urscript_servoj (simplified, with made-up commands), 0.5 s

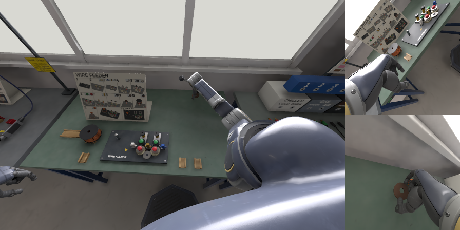R joints 48 57 -63 57 16 -73 64, 609 -473 47, 1 0 -100, 53 -85 0, 29, tips 16 17 108, 16 77 109, 6 45 65, -10 42 58, -22 41 53. L joints 89 57 -62 83 88 -94 -64, 400 438 131, 1 -1 -100, -62 78 -1, 17, tips 15 -24 125, 16 -69 126, 7 -43 74, -10 -41 66, -22 -39 59. Torso joints 630. Base. Head -26 52. Camera 102 -33 635, 56 -27 -78, -44 -90 0
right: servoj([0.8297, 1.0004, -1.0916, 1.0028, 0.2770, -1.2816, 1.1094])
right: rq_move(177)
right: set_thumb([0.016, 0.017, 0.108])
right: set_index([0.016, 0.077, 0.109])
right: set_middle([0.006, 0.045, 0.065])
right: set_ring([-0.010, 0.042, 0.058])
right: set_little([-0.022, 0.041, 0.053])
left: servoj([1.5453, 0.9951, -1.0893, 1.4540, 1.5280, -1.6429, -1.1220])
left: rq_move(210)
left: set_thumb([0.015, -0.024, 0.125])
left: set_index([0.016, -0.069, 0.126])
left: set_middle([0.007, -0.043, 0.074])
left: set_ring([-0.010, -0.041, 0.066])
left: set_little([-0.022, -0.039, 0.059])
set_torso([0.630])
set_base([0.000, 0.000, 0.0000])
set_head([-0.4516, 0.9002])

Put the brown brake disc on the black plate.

right: servoj([1.1602, 0.9676, -1.1348, 1.4244, 0.4085, -1.3884, 0.8233])
right: rq_move(218)
right: set_thumb([0.016, 0.021, 0.107])
right: set_index([0.017, 0.073, 0.108])
right: set_middle([0.006, 0.045, 0.063])
right: set_ring([-0.010, 0.043, 0.056])
right: set_little([-0.022, 0.042, 0.051])
left: servoj([1.5450, 0.9952, -1.0891, 1.4527, 1.5282, -1.6428, -1.1230])
left: rq_move(212)
left: set_thumb([0.015, -0.025, 0.125])
left: set_index([0.015, -0.069, 0.126])
left: set_middle([0.007, -0.043, 0.075])
left: set_little([-0.021, -0.039, 0.059])
set_base([0.000, 0.000, -0.0002])
set_head([-0.4501, 0.9001])
